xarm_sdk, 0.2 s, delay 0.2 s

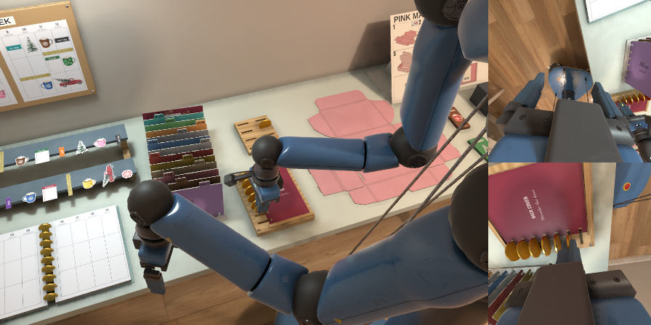R 337 -193 61, 0 0 -100, -49 87 0, 4. L 505 92 213, 0 0 -100, 0 -100 0, 94. Base. Camera 304 477 1035, 8 -64 -77, -99 -17 3
right.set_servo_cartesian([336.5, -193.3, 60.7, -179.9, -0.3, -150.8])
right.set_gripper_position(34)
left.set_servo_cartesian([505.3, 92.5, 213.3, -180.0, 0.0, 0.0])
left.set_gripper_position(850)
base.move(0.0, 0.0, 0.0)

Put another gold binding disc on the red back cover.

right.set_servo_cartesian([336.5, -193.6, 58.0, -179.8, -0.2, -150.8])
right.set_gripper_position(0)
left.set_servo_cartesian([505.1, 92.5, 213.3, -180.0, 0.0, 0.0])
base.move(0.1, 0.0, 0.0)
